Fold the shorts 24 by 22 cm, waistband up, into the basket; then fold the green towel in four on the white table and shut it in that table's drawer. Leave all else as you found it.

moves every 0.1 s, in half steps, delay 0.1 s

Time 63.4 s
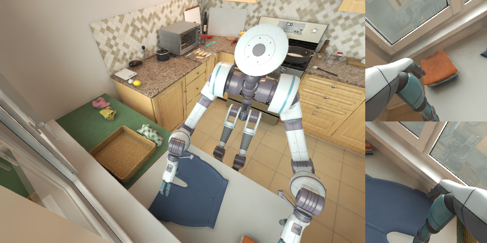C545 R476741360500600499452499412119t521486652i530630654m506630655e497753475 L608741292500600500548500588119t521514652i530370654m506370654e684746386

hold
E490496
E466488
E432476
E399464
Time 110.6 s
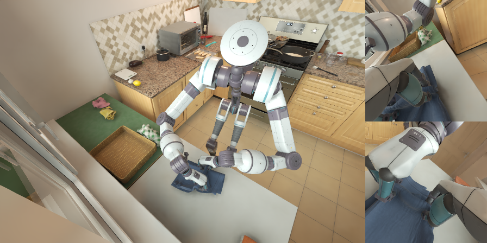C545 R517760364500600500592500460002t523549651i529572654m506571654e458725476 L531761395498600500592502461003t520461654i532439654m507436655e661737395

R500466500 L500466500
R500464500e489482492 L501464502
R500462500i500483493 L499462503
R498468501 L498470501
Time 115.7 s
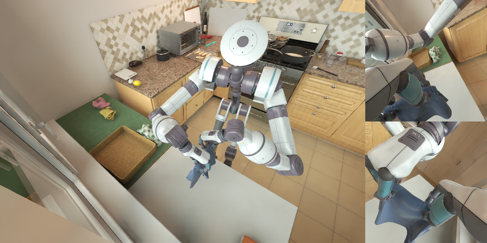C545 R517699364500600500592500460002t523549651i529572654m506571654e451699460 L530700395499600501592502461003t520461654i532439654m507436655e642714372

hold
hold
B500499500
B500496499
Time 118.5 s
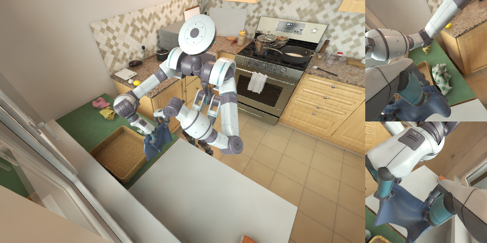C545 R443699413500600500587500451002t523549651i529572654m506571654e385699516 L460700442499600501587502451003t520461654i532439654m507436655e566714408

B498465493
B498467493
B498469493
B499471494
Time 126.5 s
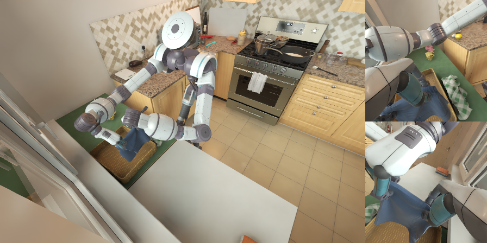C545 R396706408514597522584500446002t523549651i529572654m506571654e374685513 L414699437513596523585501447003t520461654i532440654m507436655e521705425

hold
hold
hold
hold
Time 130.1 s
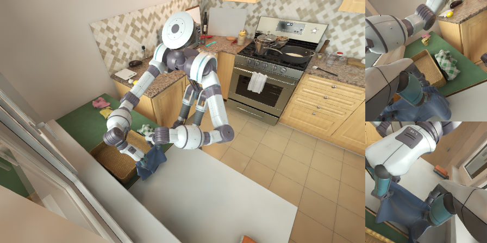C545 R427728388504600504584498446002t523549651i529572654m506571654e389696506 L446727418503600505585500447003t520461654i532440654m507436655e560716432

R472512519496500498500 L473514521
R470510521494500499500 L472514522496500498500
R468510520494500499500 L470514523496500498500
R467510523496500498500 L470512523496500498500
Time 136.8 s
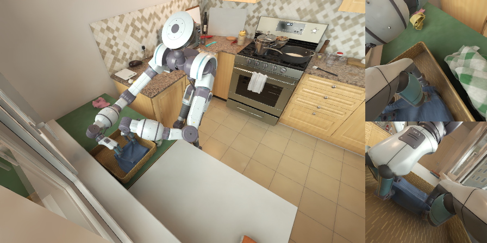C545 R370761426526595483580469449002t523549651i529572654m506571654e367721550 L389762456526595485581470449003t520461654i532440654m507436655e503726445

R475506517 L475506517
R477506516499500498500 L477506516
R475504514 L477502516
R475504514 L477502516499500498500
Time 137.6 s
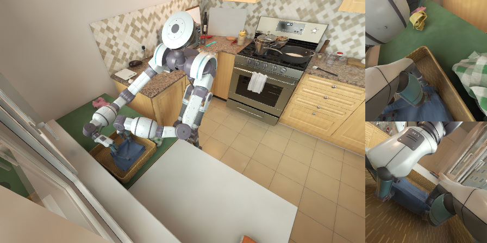C545 R360762433529594482579466449002t523549651i529572654m506571654e365720554 L378764462528595484580468450003t520461654i532440654m507436655e491725449

hold
hold
hold
hold
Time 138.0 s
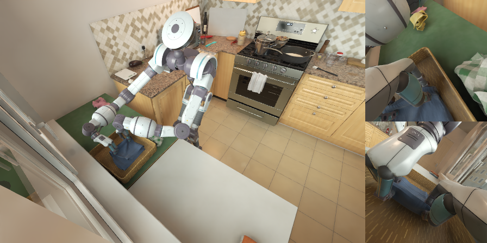C545 R358763434529594482579466449002t523549651i529572654m506571654e365720554 L377764463527595483580468450003t520461654i532440654m507436655e490725450

R498502501t501518493i500485495m500493497e494496502 L498502501t504470490i496515493m499509496
R497504502t500498500i501503500m500509501 L498504501t503491497i498493501m498490500
R497504502t498470503i501527501m500524501 L497506500t502521501i500465503m499471502
R498504501t499459503i501536501m500538500 L497504500t503537500i502455500m500456500
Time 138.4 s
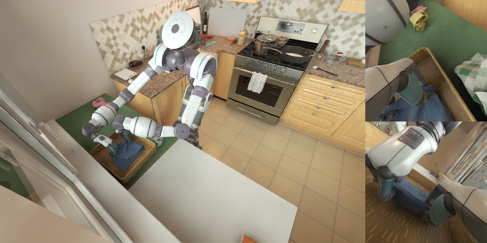C545 R358763434529594482579466449003t523549651i529572654m505573654e364719554 L377765463527595483580468450004t518460653i526436655m505434655e490726450

R498504501t499458501m500532500 L498504501t502541499i502461498m501466499
Rt500477499i500518499m500518499 L498502501t500522498i501479497m501483498
Rt499486499 Lt500506499i501491499m500492499
R500506503501500502500t500492499 L497502500t501499500
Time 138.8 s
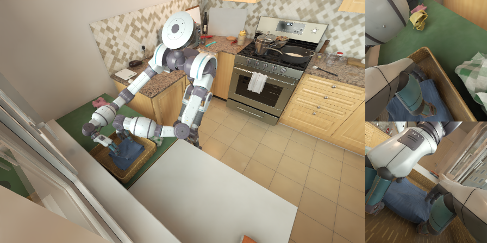C545 R358763434529594482579466449079t522510654i530608655m506610655e364719554 L376765463527595483580468450085t522497653i530392655m506393655e490726450

Rt500492499 Lt500498501
R497506502 L499500498501500502500
Rt500492499 Lt499499500
R498506501501500502500t500493499 L500502500
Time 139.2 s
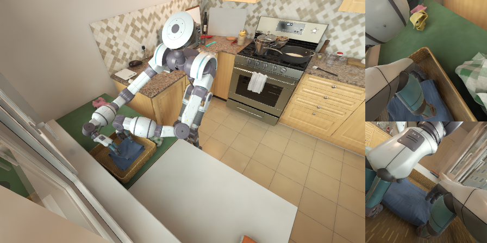C545 R358763434528594482580467449085t521506653i530612655m506611655e364719554 L376765463527595483580468450087t522496654i530388655m506389655e490726451

R498506501t500493499 L498500501501500502500
hold
R497506502500500500500t500495500
L499500498501500502500
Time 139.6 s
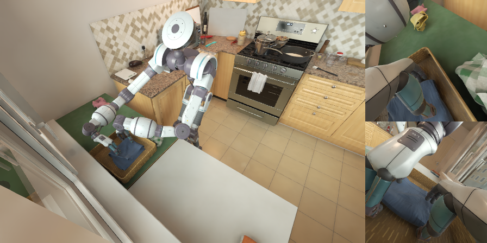C545 R357763434527595483580468449088t521503653i530612655m506611655e364719554 L376765464526595484581470450087t521496653i530388655m506389655e490726451

R498506501501500502500t500496500
Rt500497500
hold
Rt500498500 L500500500501500502500
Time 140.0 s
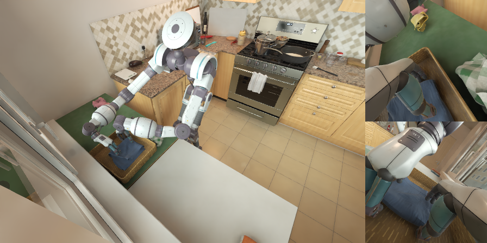C545 R357763434526595484580470449089t522502653i530612655m506611655e364719554 L376765463525596485581471449087t521496653i530388655m506389655e491726451

R498504501500500500500
R498504501501500502500t500499500 L500502500501500502500
hold
hold
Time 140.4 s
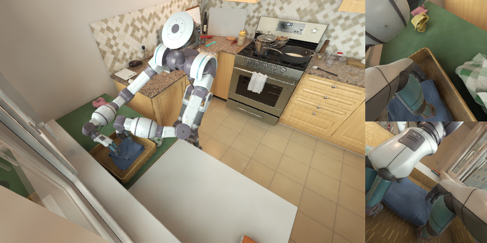C545 R357763434525596484581470449089t522502653i530612655m506611655e363718555 L376765464524596485581472449087t521496653i530388655m506389655e491727451

Rt499500500 L498500501501500502500
R500504500501500502500
L500500500501500502500
Rt499500500
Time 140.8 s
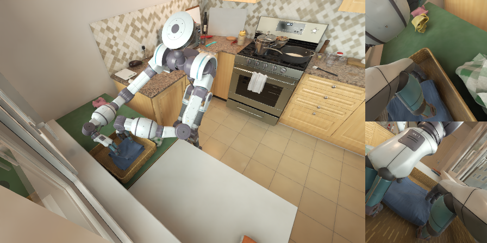C545 R357764435524596485581471449088t521503653i530612655m506611655e363718555 L376765464523596486582473449087t521496653i530388655m506389655e492727451

R498502501500500500500t500501500 L499500498501500502500
R498502501501500502500 L497500500
R498496501504500505500t500501500 L498496501504500505500
R498488501506500508500 L498488501505500509500
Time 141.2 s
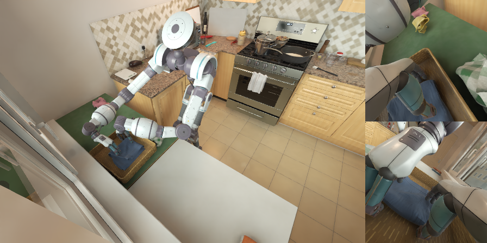C545 R357764435523596485581473448087t521504653i530612655m506611655e363718555 L375765464522597486582474449087t521496653i530388655m506389655e492727451

R498478501507500509500 L498480501506500511500
R497472502506500511500 L497474502507500509500
R497468500506500511500 L497470502509500511500
R497466500507500509500 L497466500506500511500
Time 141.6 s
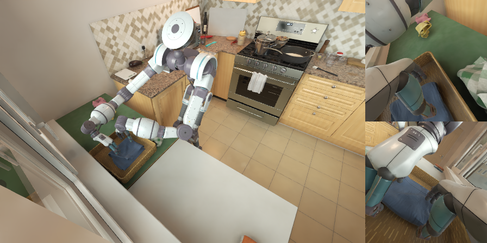C545 R356760435516598490583481447087t521504653i530612655m506611655e361715555 L375761464516598491583482448087t521496653i530388655m506388655e494729451

R502462499506500508500 L502464499505500509500
R502460499506500508500 L503460500506500508500
R506458498505498506500 L506458498506500508500
R508454497505498506500 L509452498506500508500
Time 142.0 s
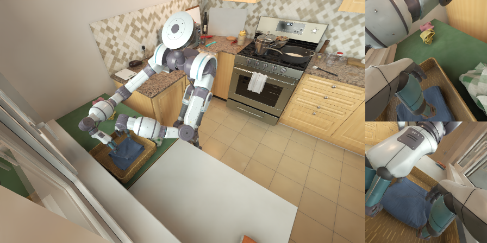C545 R356752435509599495584489446087t521504653i530612655m506611655e359711554 L374754465508600495584490447087t521496653i530388655m506388655e497729450

R509448495505500509500e486472495 L510448497506500508500
R512442496505500509500e485468494 L512444496505500506500
R515438496505500506500e487470490 L515442496505500506500
R515442493505500506500 L515442496505500506500
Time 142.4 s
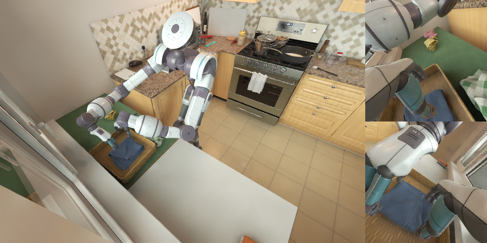C545 R357741435503600498584496446087t521504653i530612655m506611655e356706553 L376743464502600499585497447087t521496653i530388655m506388655e499728447

R509464495 L509464498504500505500
hold
hold
L498502501
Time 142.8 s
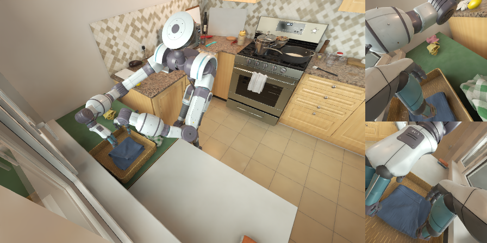C545 R360733434500600500584500446087t521504653i530612655m506611655e355702551 L378734464499600501585502447087t521496653i530388655m506388655e500727446

R500498500 L500498500
R502484499e508498494 L502486499e504482495
R499466498e519488488 L500468497498500501500e504462495
R499446498498500501500e523472487 L499450498e503446500
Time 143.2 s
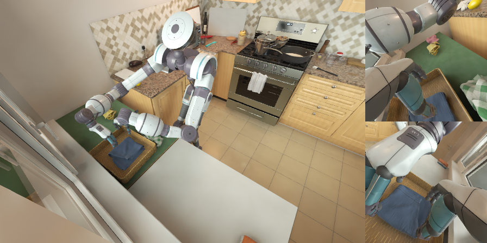C545 R359732434500600500584500446087t521504653i530612655m506611655e356702551 L378734464499600501585502447087t521496653i530388655m506388655e500726445

R499438498e524462489 L500440500498500501500e501440504
R500438500e524458489 L500440500e501438504
R500450500500500503500e522456493 L499450498e503442508
R500458500e522454496 L499456498500500500500e506444511
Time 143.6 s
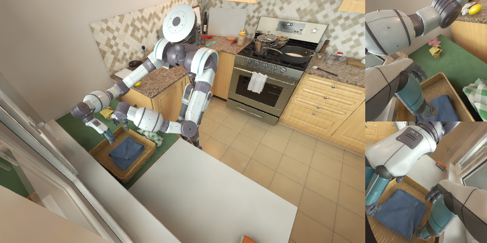C545 R359718434500600499584500446087t521504653i530612655m506611655e360694548 L377721463498600500585502447087t521496653i530388655m506388655e500713445

R500458500e524452494 L500456500e507442512
R500460500e526450495 L501460502e508442514
R503466500e532452493 L501466502e509446518
R501478502502500499500e537454492 L501476502e510450523
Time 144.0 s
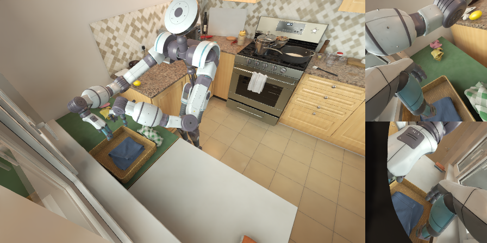C545 R359709434499600499584500446087t521504653i530612655m506611655e366684547 L377711463498600500585502447087t521496653i530388655m506388655e501700448

R502498503503500498500e539464492 L502494503502500499500e511460527
R502520503e528490494 L502514503503500498500
R501520502 L501516502
hold
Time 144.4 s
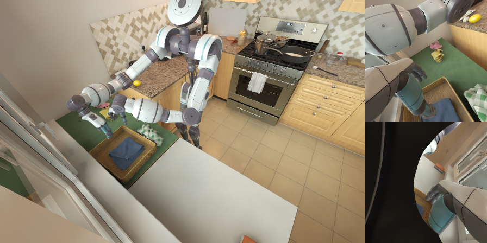C545 R359707434500600500584500446087t521504653i530612655m506611655e373676545 L378709464498600501585502447087t521496653i530388655m506388655e503692453

hold
hold
B500501500
B498504498
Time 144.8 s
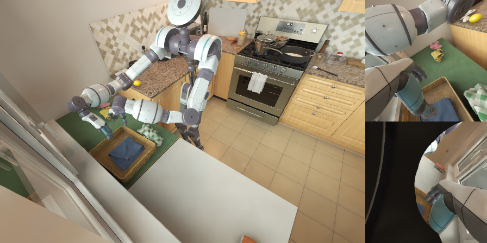C545 R359708434500600500584500446087t521504653i530612655m506611655e373678545 L378710464499600501585502447087t521496653i530388655m506388655e503693453

R500496497500500500500 B497508496
R502496499 B495514493
B493519490
B491524488
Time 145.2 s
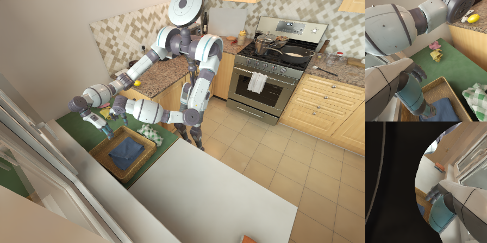C545 R361709435501600500584500445087t521504653i530612655m506611655e376678546 L379710464499600501584501446087t521496653i530388655m506388655e505693452

B490528486
B489532484
B488534482
B488536481
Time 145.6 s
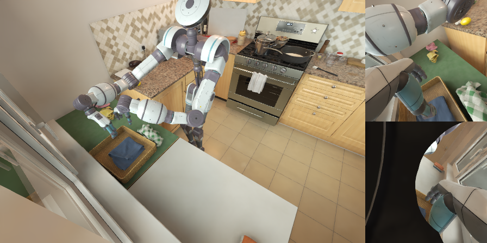C545 R367708437500600500581500442087t521504653i530612655m506611655e386678547 L387710466499600501582502443087t521496653i530388655m506388655e512693448

B488537481
L500498500 B487537481
B487537482
B487536482
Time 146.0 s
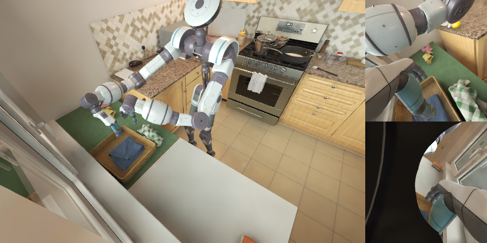C545 R375708440500600500578500437087t521504653i530612655m506611655e401678549 L397710467499600501578502438087t521496653i530388655m506388655e520693442

B488533483
B489530484
B491527486
B492523488
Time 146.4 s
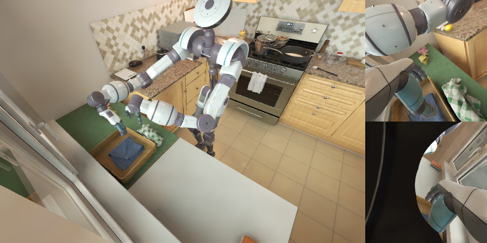C545 R383708442500600500575500434087t521504653i530612655m506611655e414678550 L406709468499600501575502434087t521496653i530388655m506388655e528693437

B494518491
B495513493
B497508496
hold
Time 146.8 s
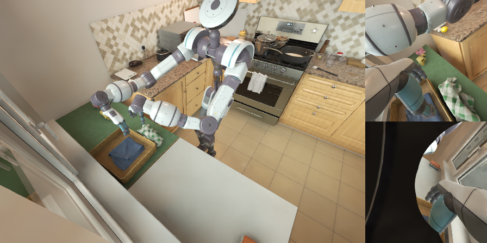C545 R387708443500600500573500431087t521504653i530612655m506611655e421678550 L411709468499600501573502432087t521496653i530388655m506388655e532693434

hold
hold
hold
hold
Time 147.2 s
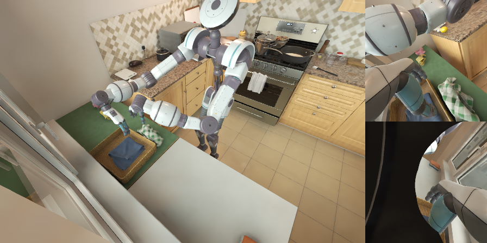C545 R387708443500600500573500431087t521504653i530612655m506611655e422678550 L411710469499600501573502432087t521496653i530388655m506388655e532693433

hold
hold
hold
R501502535497506503500m500499500 L524506494497492503500t500499500m500501500
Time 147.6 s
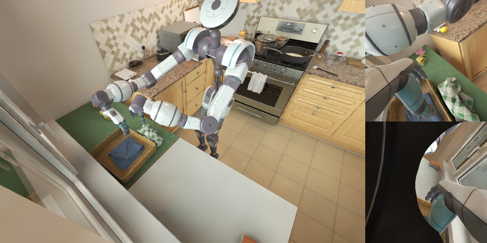C545 R388708443500600500573500431087t521504653i530612655m506611655e422678550 L411709468499600501573502432087t521496653i530388655m506388655e532693433

R503504569495512503500t500504500i500496500m500496500 L547514488496484505500t500495500i500503500m500504500
R507508589493516505500t500508500i500493500m500492500 L560518489496480507500t500492500i500507500m500508500
R509508584493516505500t500511500i500490500m500490500 L559516493496482507500t500490500i500510500m500510500
R508514579495516503500t500511500i500489500m500489500 L555520492496482505500t500489500i500511500m500511500
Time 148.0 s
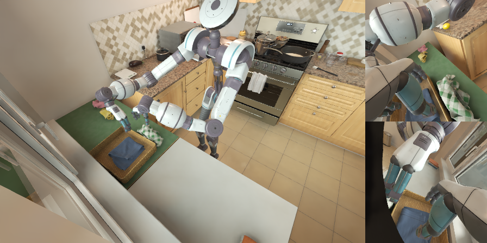C545 R388709454497600497567500426080t521507653i530608655m506608655e422686565 L419712466496600499579503439080t521492653i530391655m506392655e543698431

R507522575495516503500t500511500i500489500m500489500 L550528491496482505500t500489500i500511500m500511500
R508526573495514503500t500509500i500495500m500495500 L546530490496480505500i500505500m500505500
R511526573495514503500t500502500i500495500m500496500 L546530493495480506500t500498500i500505500m500504500
R513526570493516505500t500502500m500498500 L545528497495482506500t500498500i500503500m500502500
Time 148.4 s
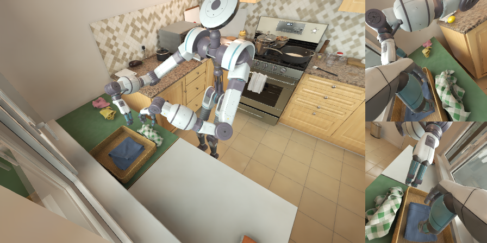C545 R390713471493600493558498419055t521520653i530596655m506595655e424695586 L430717464492600495587505451055t521479653i530404655m506405655e558704430

R515528568493516505500t500500499 L544530498496482507500t500499500
R516532564495514503500t500507499i500495499m500497499 L540534497496480507500t500493499i500506499m500504499
R517532560495514503500t500501500i500499500m500499500 L537536497496482505500t500499500i500501500m500501500
R518534558493516505500m500501500 L534538498495484506500
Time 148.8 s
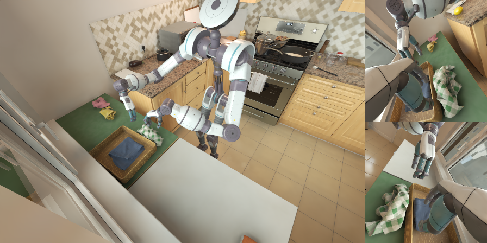C545 R392719485489599489548496413050t522523653i530593655m506593654e430701606 L439724464487599490593508464049t521477653i530407655m506407655e572711432

R520540560492518503500m500501500 L533540502495486509500m500498500
R521546558493518502500i500501500m500501500 L533544505495486512500m500499500
R521550555493518502500 L531546504495486512500
R519556551492518503500 L530550505494486510500
